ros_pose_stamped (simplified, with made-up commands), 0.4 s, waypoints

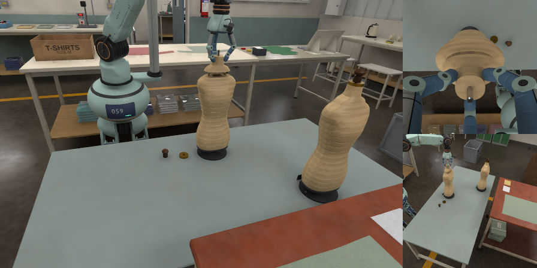R 418 384 435, 0 0 -100, -51 -86 0, 39, tips 0 -27 147, 25 13 147, -22 13 146. Base. Camera 1302 21 635, -82 29 -49, 31 95 3
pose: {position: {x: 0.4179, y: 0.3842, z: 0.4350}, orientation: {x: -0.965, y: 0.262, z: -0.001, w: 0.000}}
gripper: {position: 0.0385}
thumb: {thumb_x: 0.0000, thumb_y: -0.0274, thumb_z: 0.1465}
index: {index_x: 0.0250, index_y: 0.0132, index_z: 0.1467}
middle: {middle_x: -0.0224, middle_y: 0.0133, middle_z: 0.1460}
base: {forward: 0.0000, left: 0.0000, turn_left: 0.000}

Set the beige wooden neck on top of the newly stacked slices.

pose: {position: {x: 0.4167, y: 0.3841, z: 0.4250}, orientation: {x: -0.963, y: 0.268, z: -0.006, w: 0.004}}
gripper: {position: 0.0236}
thumb: {thumb_x: 0.0000, thumb_y: -0.0113, thumb_z: 0.1404}
index: {index_x: 0.0054, index_y: -0.0002, index_z: 0.1375}
middle: {middle_x: -0.0052, middle_y: 0.0025, middle_z: 0.1372}
